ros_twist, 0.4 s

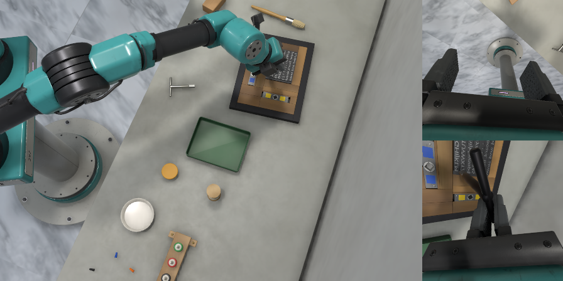R 904 -41 958, 53 6 -85, 84 10 53, 9. L 683 311 1093, 0 0 -100, 0 -100 0, 94. Camera 702 -561 1952, 0 31 -95, 99 -11 -3

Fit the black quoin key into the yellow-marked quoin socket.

right_twist: {linear: {x: 0.030, y: -0.143, z: -0.034}, angular: {x: 0.01, y: 0.01, z: 0.25}}
right_gripper: {position: 0.000}
left_twist: {linear: {x: 0.000, y: 0.000, z: 0.000}, angular: {x: 0.00, y: 0.00, z: 0.00}}
left_gripper: {position: 0.094}
